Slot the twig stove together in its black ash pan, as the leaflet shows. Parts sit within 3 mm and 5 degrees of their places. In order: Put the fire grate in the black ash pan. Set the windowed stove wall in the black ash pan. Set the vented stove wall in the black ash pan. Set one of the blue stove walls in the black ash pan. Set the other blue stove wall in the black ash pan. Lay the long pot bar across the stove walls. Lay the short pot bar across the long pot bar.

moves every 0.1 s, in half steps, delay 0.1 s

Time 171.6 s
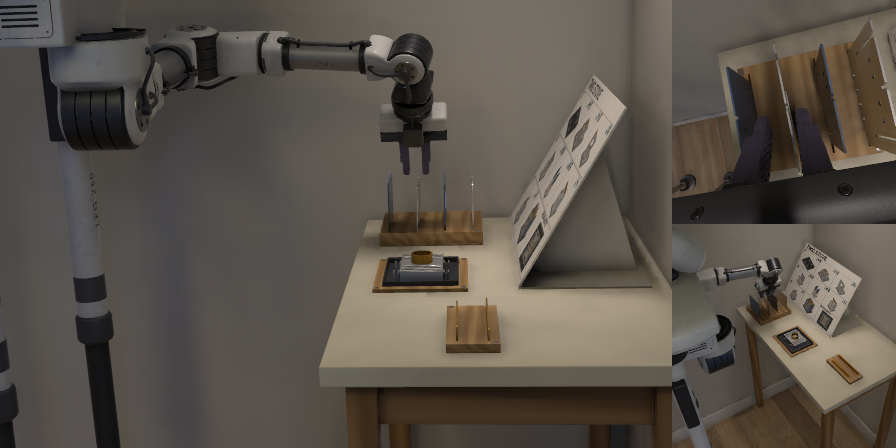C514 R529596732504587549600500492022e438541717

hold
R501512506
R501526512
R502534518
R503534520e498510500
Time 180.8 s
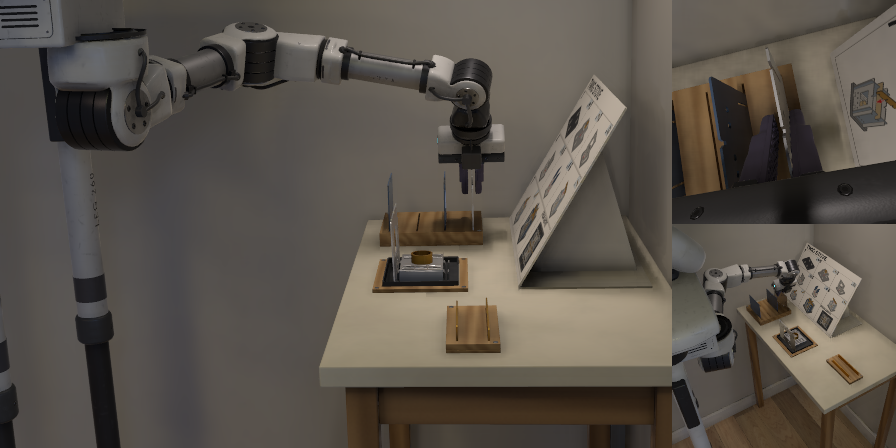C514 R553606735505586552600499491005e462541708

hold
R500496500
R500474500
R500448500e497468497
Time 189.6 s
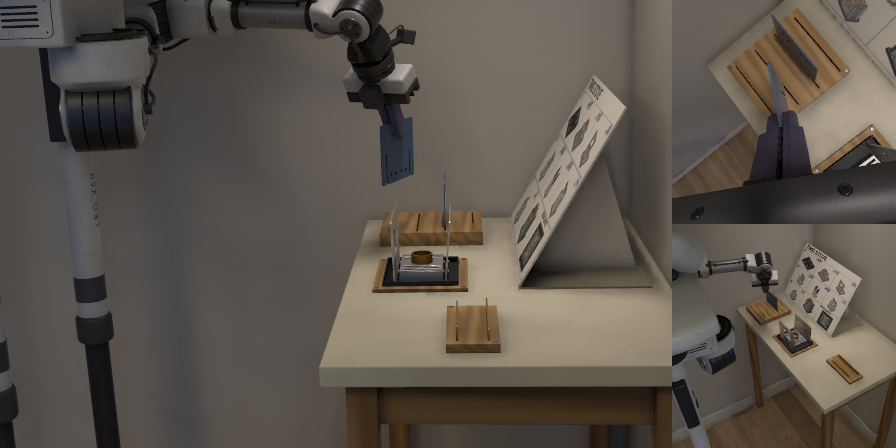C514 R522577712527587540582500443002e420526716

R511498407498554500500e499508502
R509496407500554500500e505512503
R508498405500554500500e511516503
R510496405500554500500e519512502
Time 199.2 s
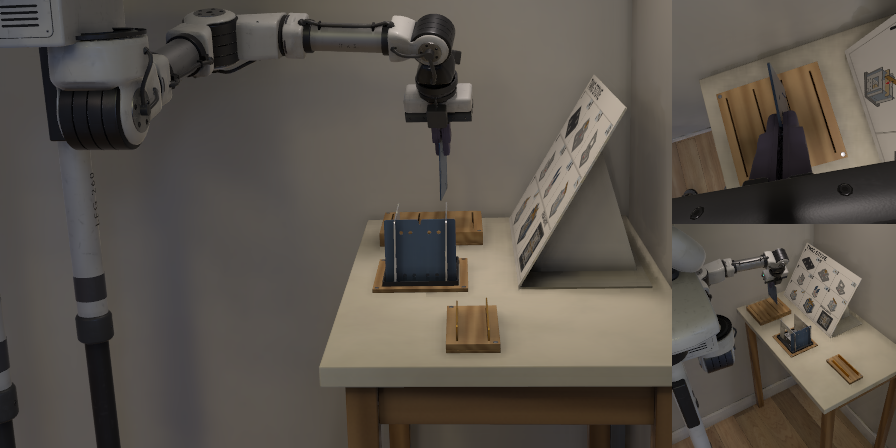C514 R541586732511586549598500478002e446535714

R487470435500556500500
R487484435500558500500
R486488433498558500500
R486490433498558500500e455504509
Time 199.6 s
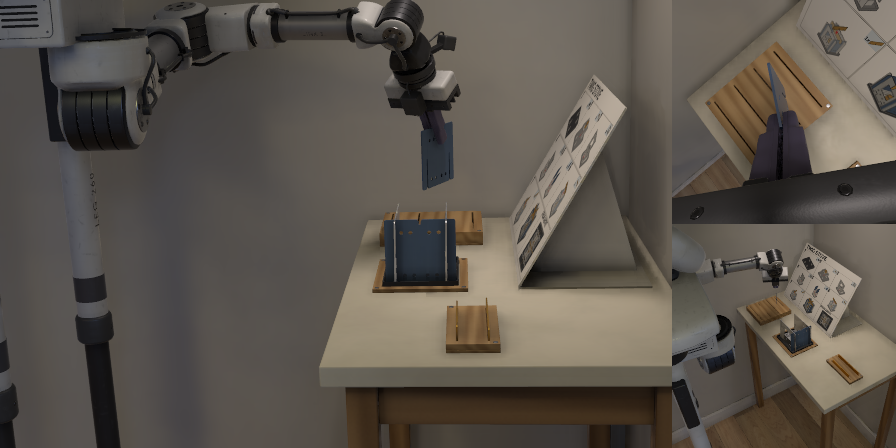C514 R538581718530586541581500441002e435532716

R486490433500558500500e455506509
R486490433500556500500e461510507
R484490434498556500500e466516506
R484492432498558500500e468518506
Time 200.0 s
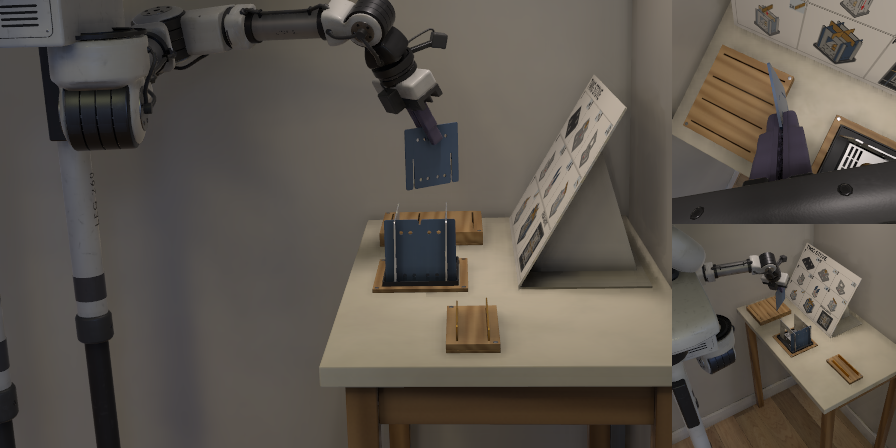C514 R535579703544586525550501413002e426534718

R484490432500558500500
R481492430500556500500
R480498433498554500500
R485508446500542500500
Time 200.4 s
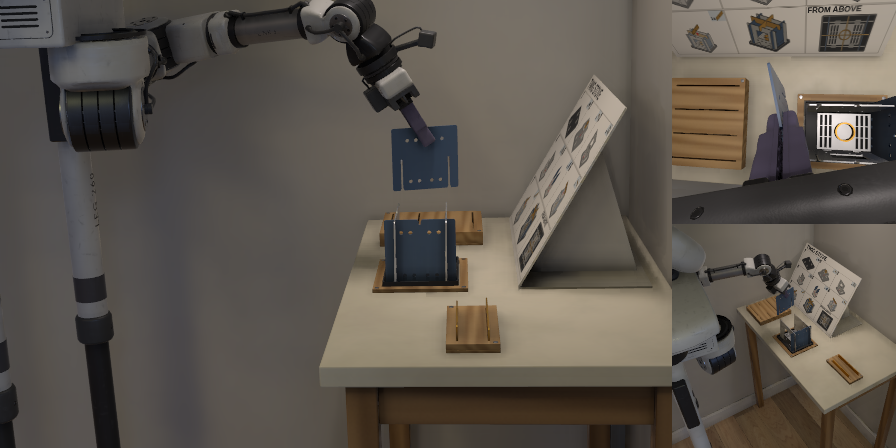C514 R532577689550587505509501400002e420538719

R489518464500528500500
R496514482
hold
R500500500500500502500
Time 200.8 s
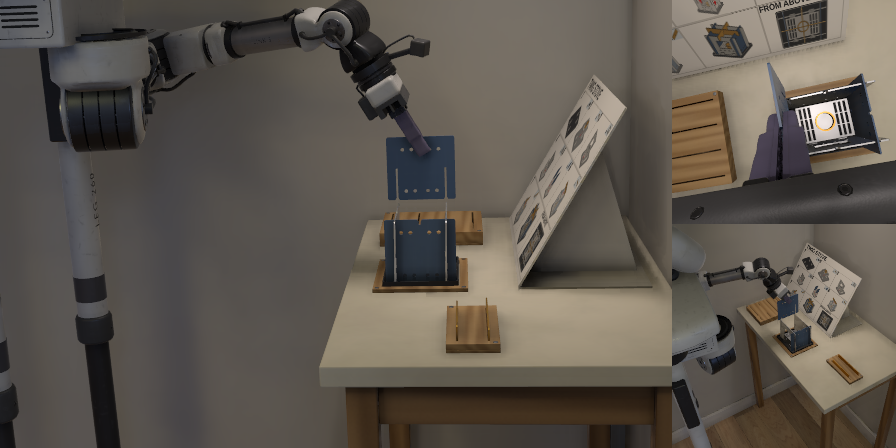C514 R530580682550587496492500400002e419543719

hold
R500500500500500500500
hold
R498500499
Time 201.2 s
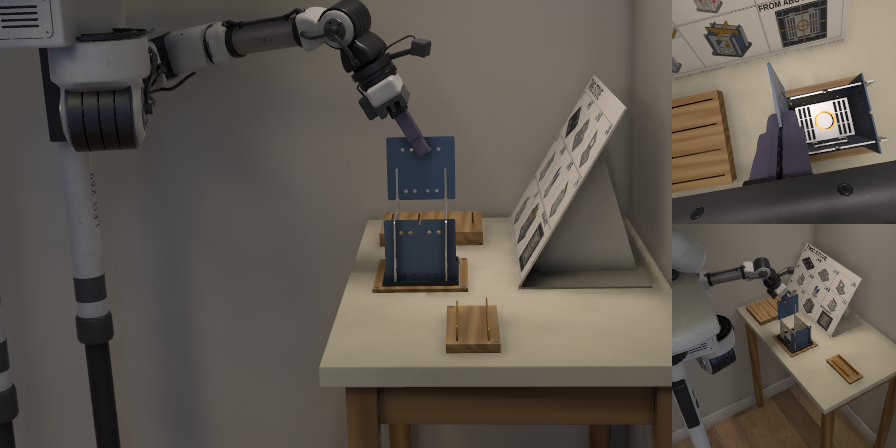C514 R530580682549587496492500400002e420543719

R497502497500502498500
R500510498
R500516500e496504501
R500520500e498504500
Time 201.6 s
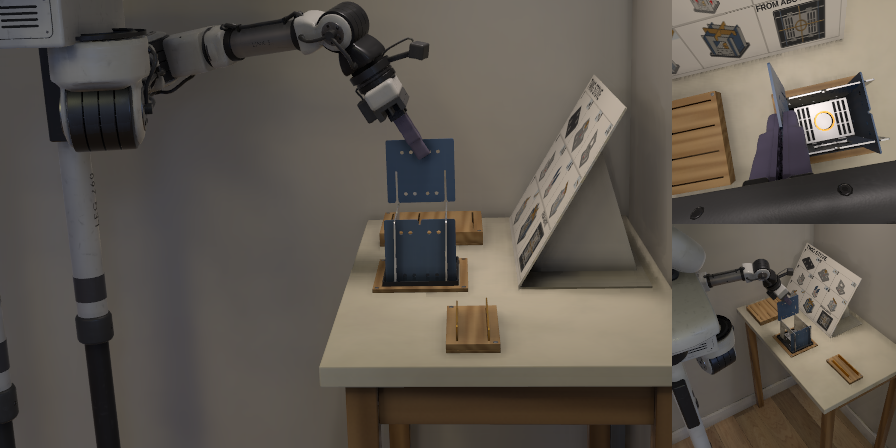C514 R530581681550586496491500400002e419544719

R500522500e498506500
R500536500
R500546498
R500544498
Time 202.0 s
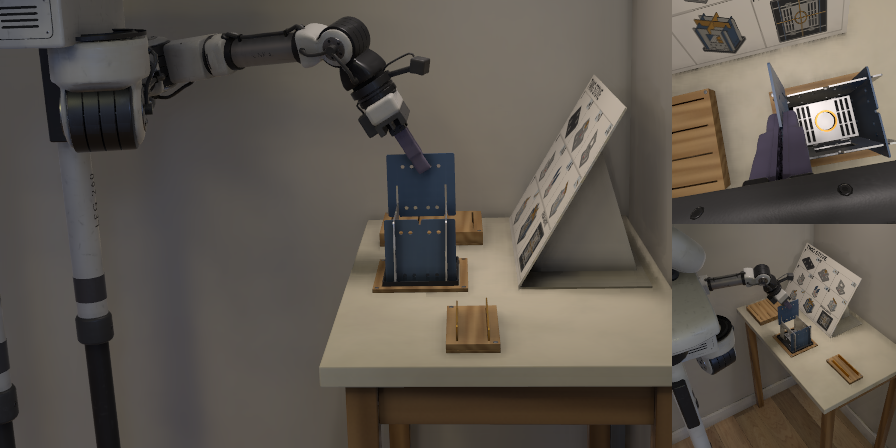C514 R530588682550586496491500400002e419546719

R500532500
R500526500
R500526500
R500530498
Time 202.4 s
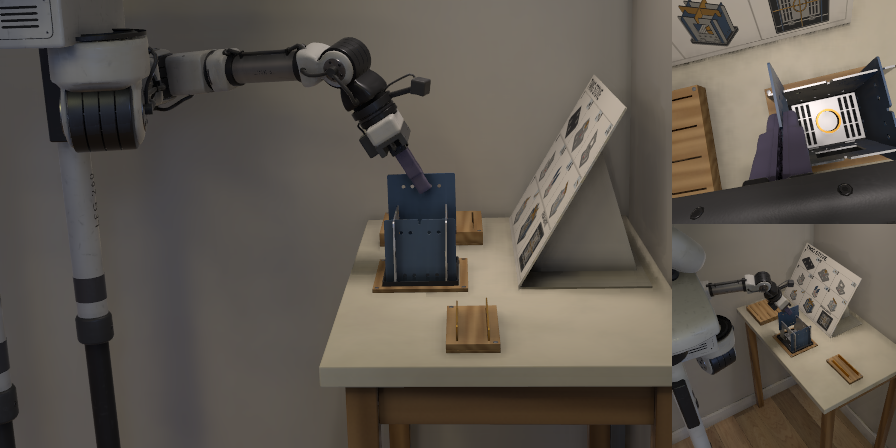C514 R530595682550586496491500400002e418550720

R498532500
R498536499e500512502
R500538498
R500532498
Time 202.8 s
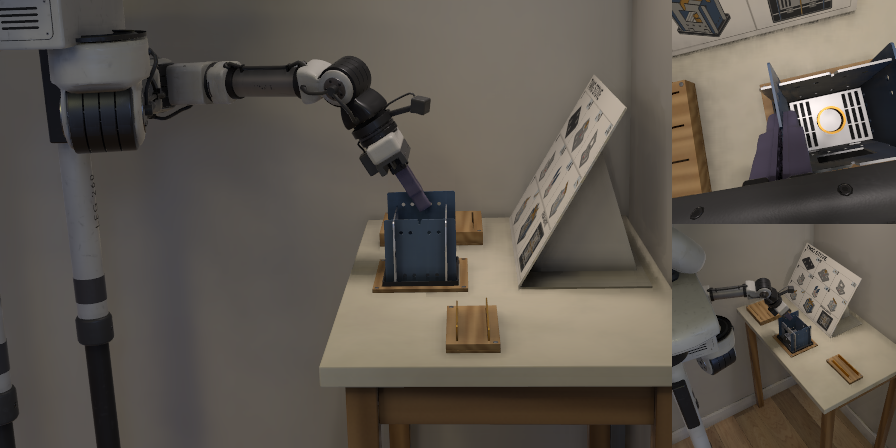C514 R530603682550586496491501400002e418554720

R500520500
R500512498
hold
hold
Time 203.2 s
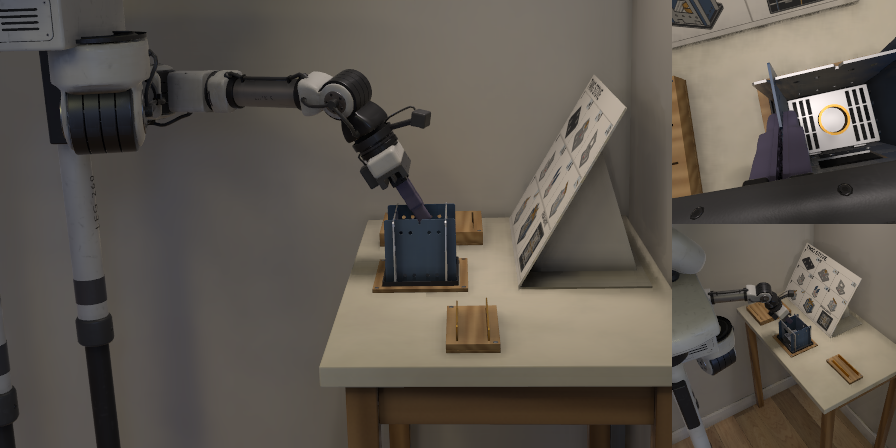C514 R530607682550586496491500400002e418556720

hold
R500500500498500500520
hold
R500500500500500500500
hold
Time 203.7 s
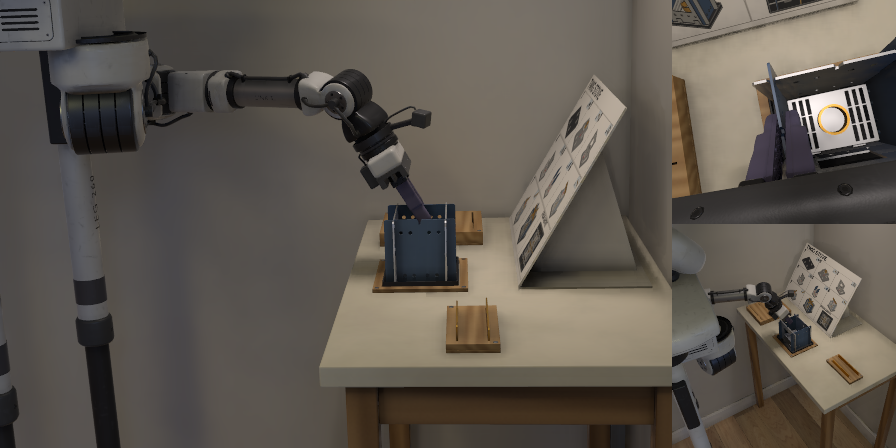C514 R530607682550587495491500400013e418556720

R500500500
hold
R500488500
R500466500
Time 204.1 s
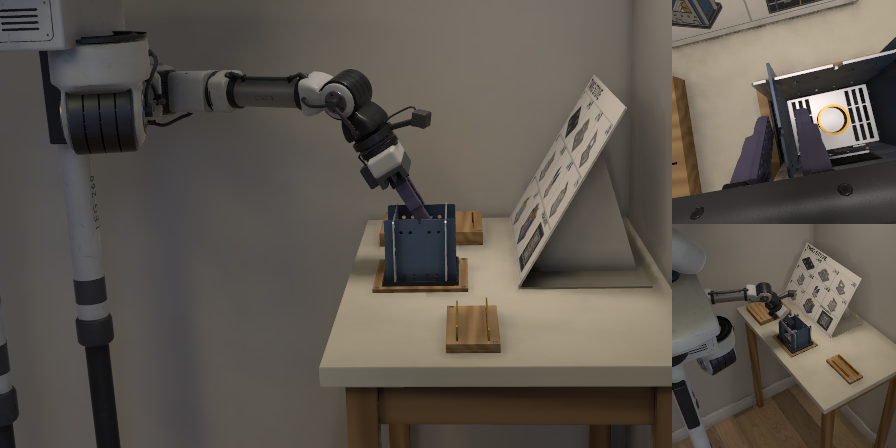C514 R530607681550587496491500400022e418556720

R500444498
R502428493500496500500
R506432474500486500500e526450498
R510450448500472500500e552444494
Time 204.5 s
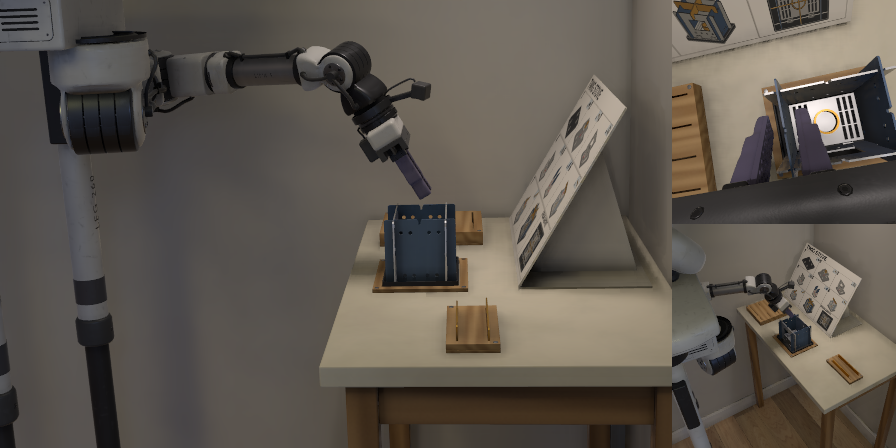C514 R530594680550586497494500400022e419551720

R515476424500462500500
R516502412499454502500
R517518407499448502500
R516528406498446500500
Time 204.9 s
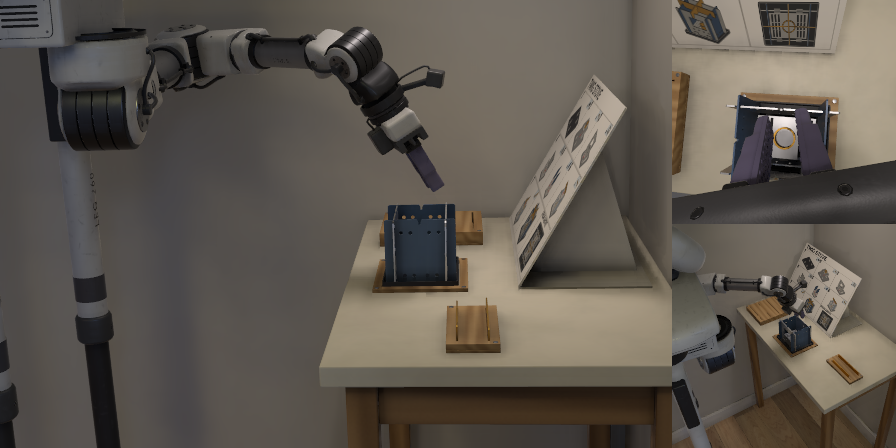C514 R534590664548587511523500403022e435541718

R514532406498446500500
R513532408498446500500e638496426
R513532408500446502500e634500414
R513532408500446502500e625512404
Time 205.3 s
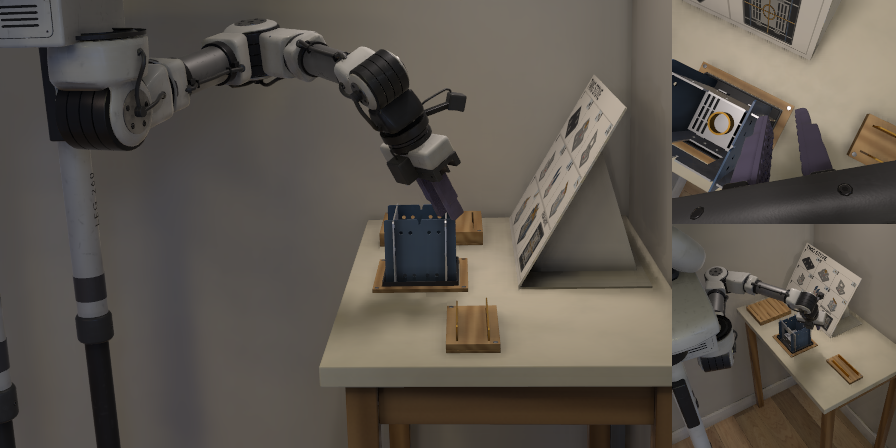C514 R538597644540587529559499419022e464540706

R511532407500448502500e611500395
R510532405498448500500e596484386
R512532405498446500500e584478379
R512532405500448502500e572478374
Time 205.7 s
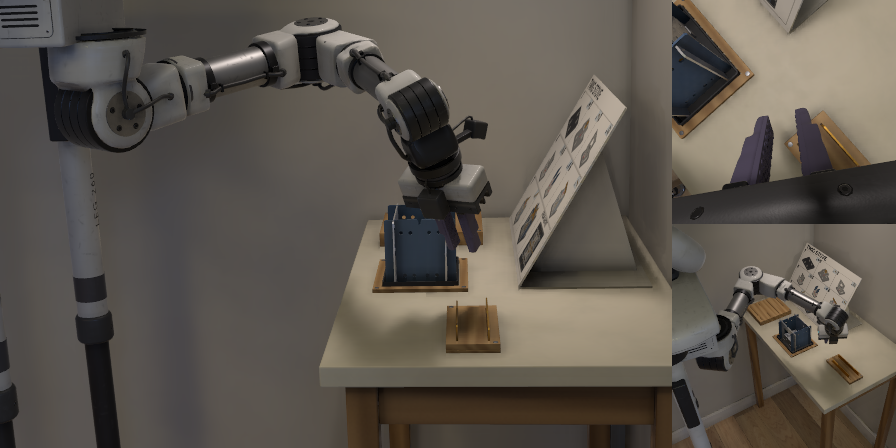C514 R541604624525588541586500448022e489539684

R510532405500450502500e559490377
R511532409500452500500e547508386
R509534428500462500500e531508408
R506536457500474500500e518506438
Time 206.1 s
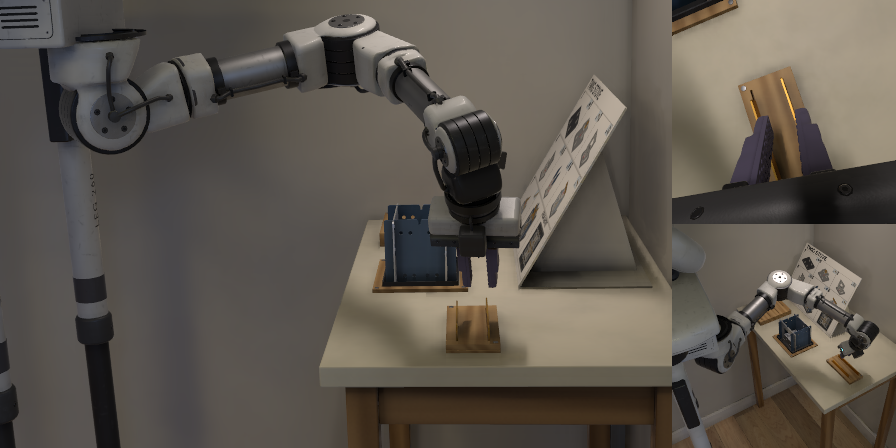C514 R544610604508588548598501483022e503537658

R504528481498486499500
hold
hold
hold
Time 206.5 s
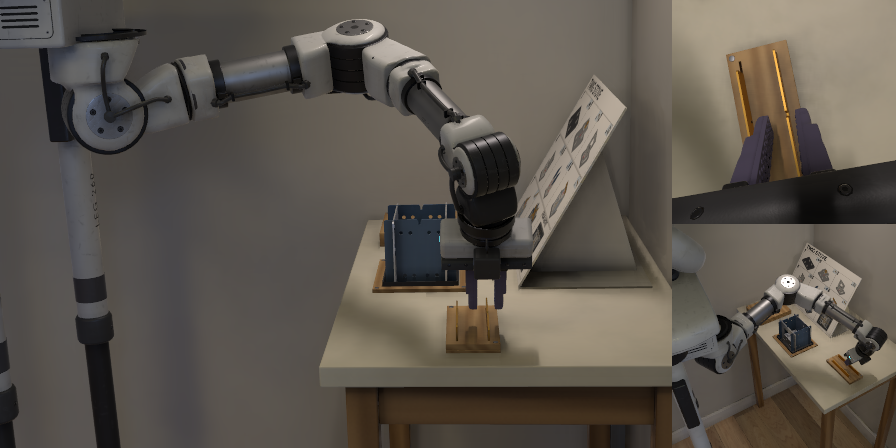C514 R545615600504588547600500492022e506539650

hold
R503512505
R505524511
R503528514
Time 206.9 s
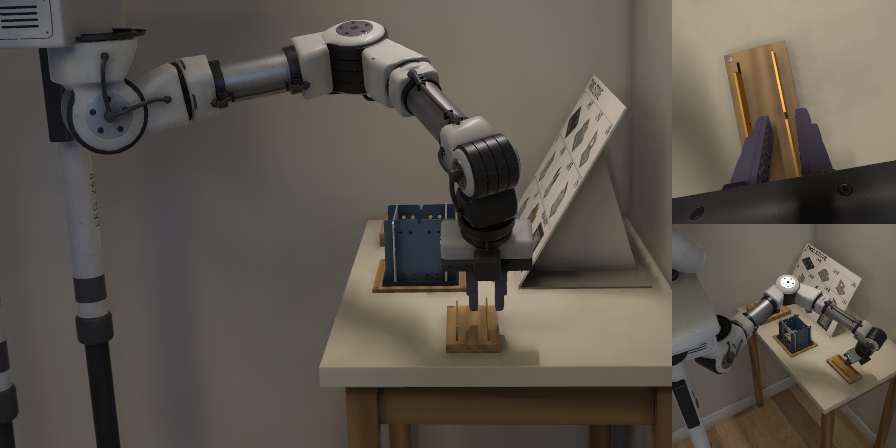C514 R545617601504588547600500491022e506539650

R503524512
hold
R500504502
R500500500
